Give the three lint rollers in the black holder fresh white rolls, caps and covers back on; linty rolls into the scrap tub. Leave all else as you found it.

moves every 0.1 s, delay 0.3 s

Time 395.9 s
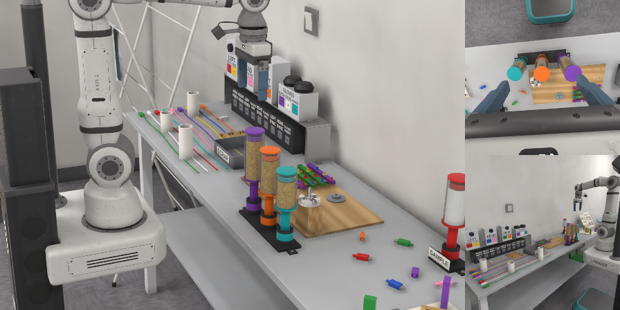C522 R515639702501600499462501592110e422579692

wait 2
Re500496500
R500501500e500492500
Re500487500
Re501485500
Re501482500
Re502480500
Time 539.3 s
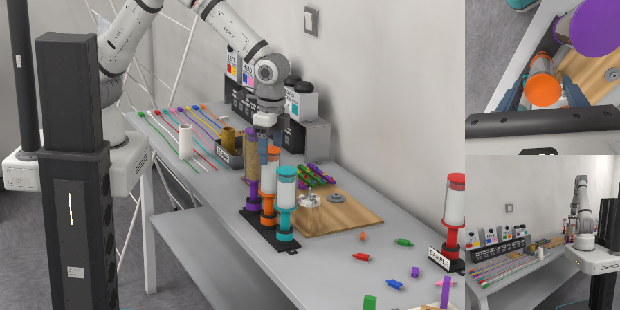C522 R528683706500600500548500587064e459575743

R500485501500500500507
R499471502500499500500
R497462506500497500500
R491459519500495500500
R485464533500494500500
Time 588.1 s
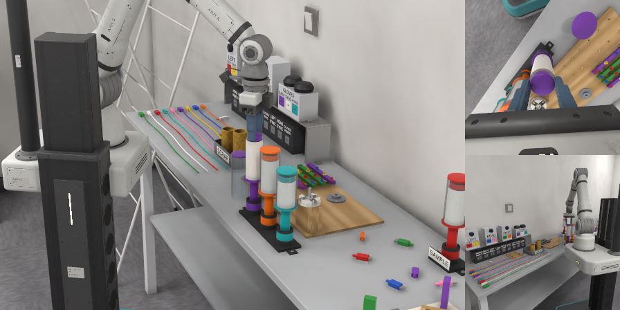C522 R518677728500600500538500593039e447566756

hold
hold
hold
hold
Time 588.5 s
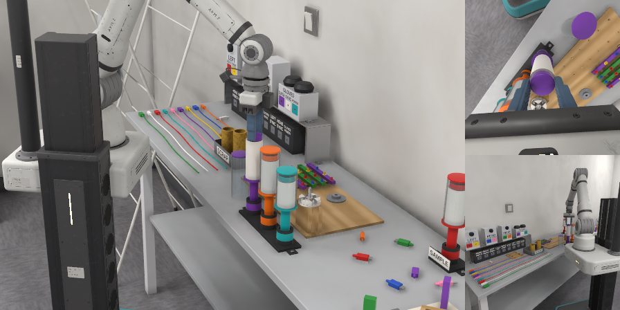C522 R518676728500600500538500593039e447566756

hold
R500499500
R500498500500500500510
R500498500500500500509
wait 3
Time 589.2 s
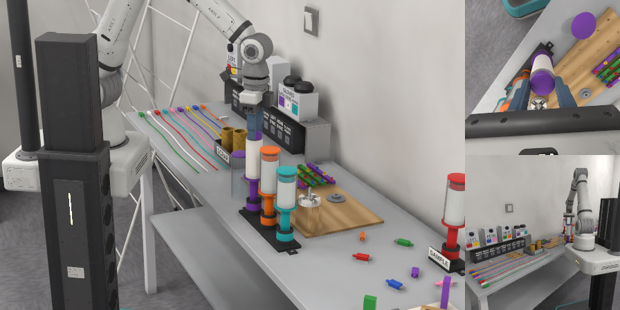C522 R518676728500600500538500593039e447565756

hold
hold
hold
hold
R499496500
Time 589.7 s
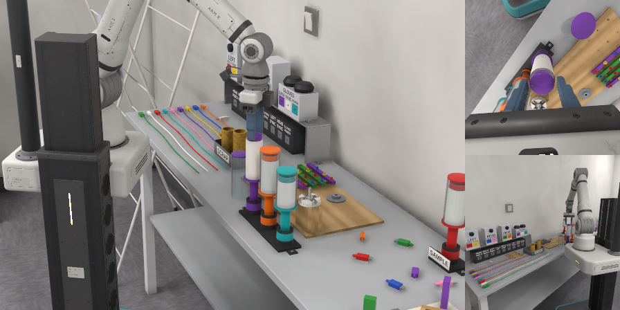C522 R518675728500600500538500593048e446565756

R499492500
R500489500
R500490501
R500493501
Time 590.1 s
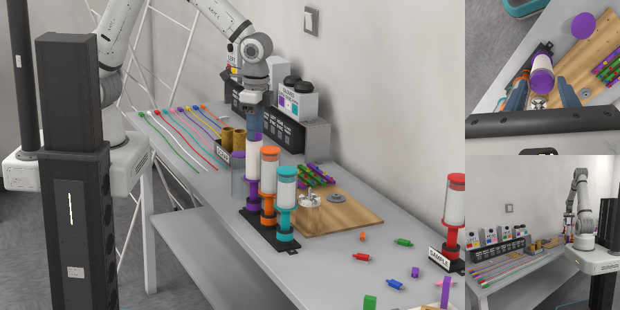C522 R518675728500600500538500593048e446565756

hold
hold
R500500500500500500467
R500500500
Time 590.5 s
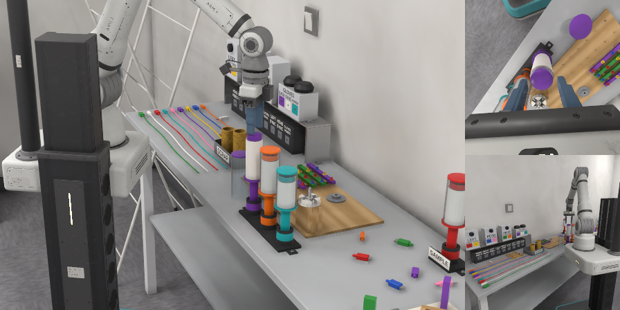C522 R518671728500600500538500593048e444564757

hold
hold
hold
hold
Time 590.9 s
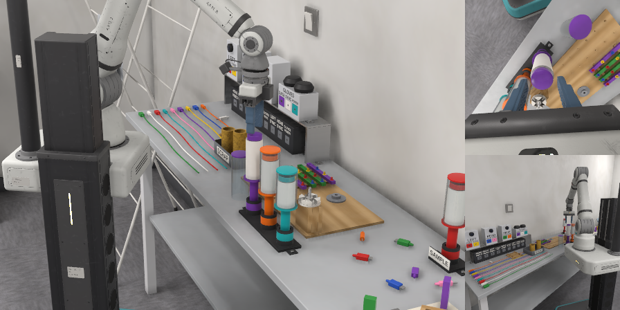C522 R518671728500600500538500593047e444564757

hold
hold
R500501500
R500504500
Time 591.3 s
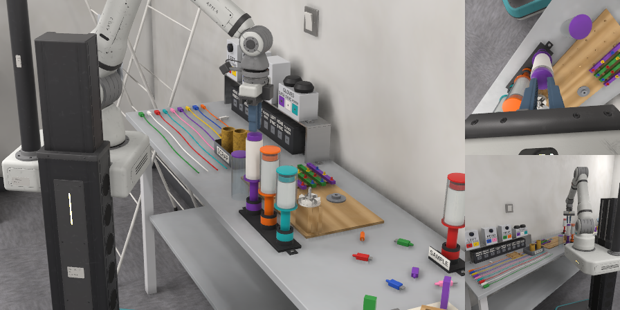C522 R518671728500600500538500593015e444564757

R500508500
R500510500
R500511500
R499513500
R499516501
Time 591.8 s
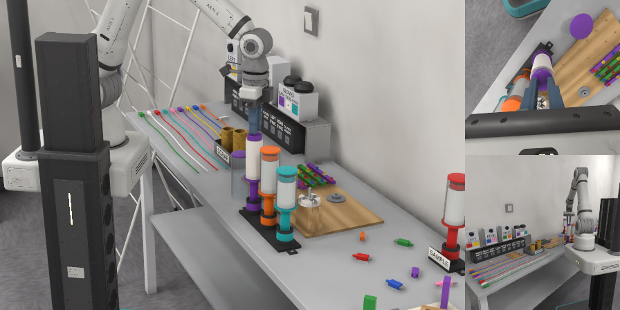C522 R518673728500600500538500593015e445565756

hold
hold
R500510500
R499503501501499501540
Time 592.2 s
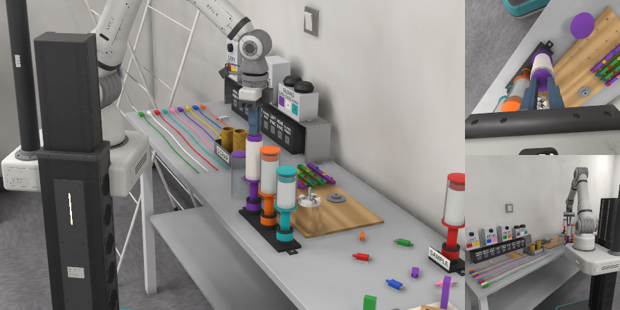C522 R518674728501600499538500593015e446565756

R499491502501500501540
R498480507500500500540
R495477519500500500540
R491486533500500500540
R488501545500500500535
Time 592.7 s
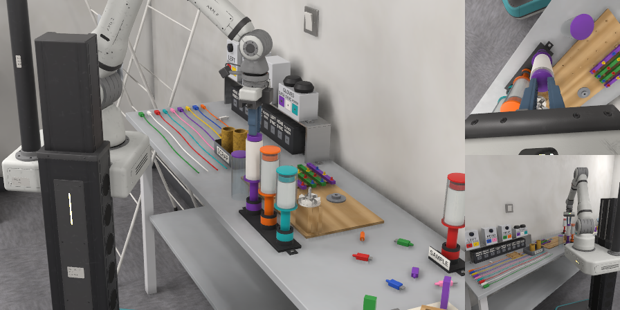C522 R518673728500600500537500593020e445565757

R486512549
R486524547
R488533540
R492541528
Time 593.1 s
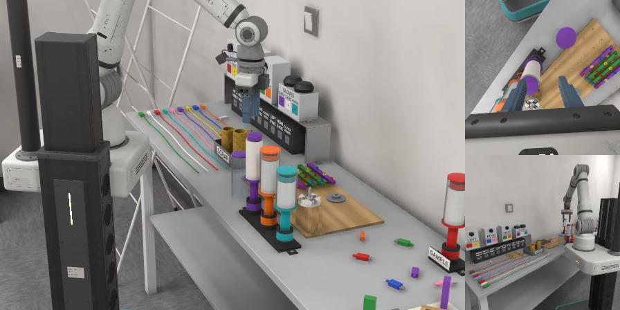C522 R515667739500600500538500593056e438561762

R495541517
R498532508
R499521503
R499510501
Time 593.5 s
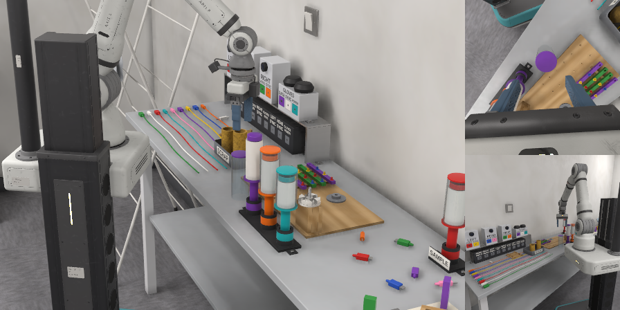C522 R510679755500600499537501593073e439561766

hold
hold
R500504500
R500510499
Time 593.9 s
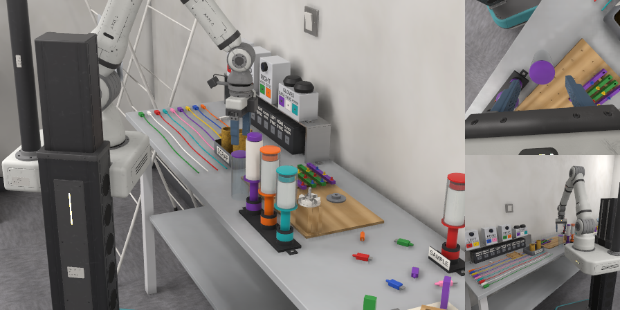C522 R509689758500600500537500593073e445564766

R500519499
R500525499
R500529500
R500528500
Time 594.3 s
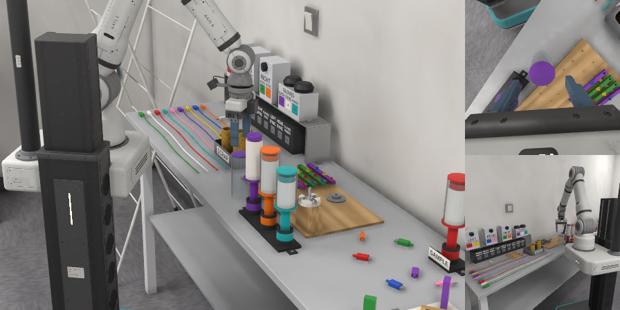C522 R509691758500600500537500593073e447564766

R500522500
R499514500500500500477
R500507500
R500504500
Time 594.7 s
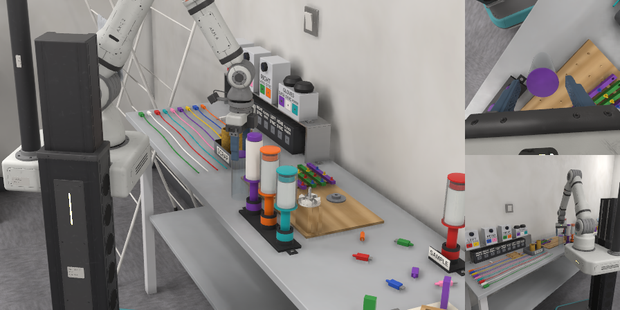C522 R509701757500600500537500593073e455568764

hold
hold
hold
hold
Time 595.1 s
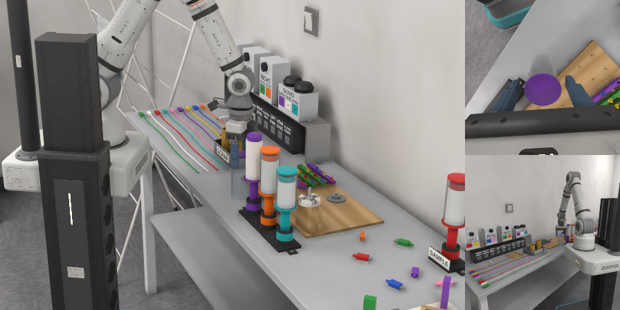C522 R509706757500600500537500593073e458570764

hold
hold
hold
R500494500
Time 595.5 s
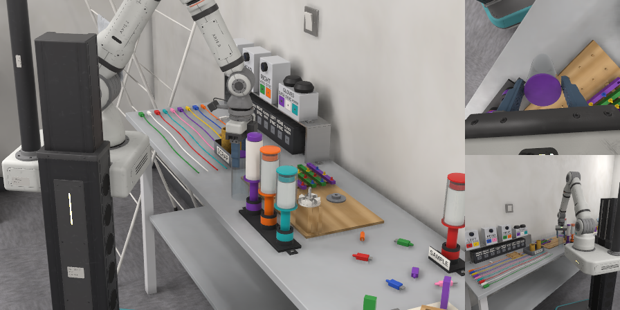C522 R509706757500600500537500593055e458570764

R500487500500500500497
R500477500
R500472501
R501474501
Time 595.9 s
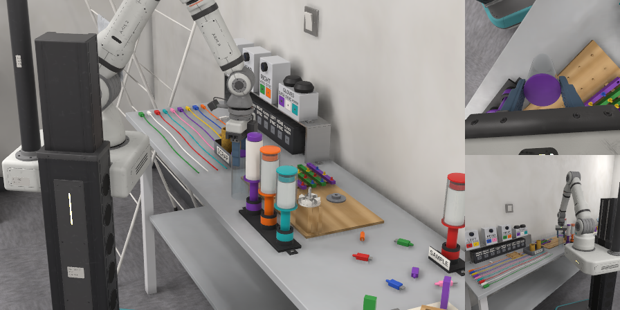C522 R509705757500600500537500593053e458570764

R500482500
R500491500
hold
hold
